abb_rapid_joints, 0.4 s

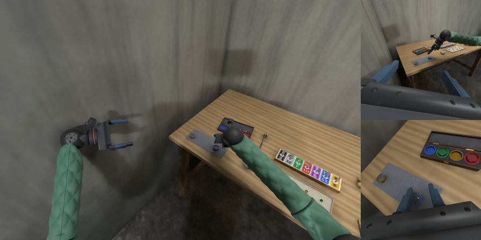R joints 24 31 -36 107 -163 74 37, 806 -191 67, 63 5 -78, 8 -100 0, 39. L joints 4 14 15 117 85 -81 110, 672 267 236, 44 -88 -19, -88 -38 -29, 110. Torso joints 797. Camera 146 4 765, 76 4 -65, 5 -100 0
T_ROB_R: MoveAbsJ [23.5,31.5,-36.2,107.4,-163.2,73.7,37.2], vmax, fine, tool0;
T_ROB_R: g_MoveTo 39.0;
T_ROB_L: MoveAbsJ [4.4,14.0,14.8,117.3,85.1,-81.0,110.4], vmax, fine, tool0;
T_ROB_L: g_MoveTo 110.0;
Set_torso [796.8];

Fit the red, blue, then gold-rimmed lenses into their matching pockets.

T_ROB_R: MoveAbsJ [23.1,31.0,-38.4,107.6,-164.4,72.8,38.0], vmax, fine, tool0;
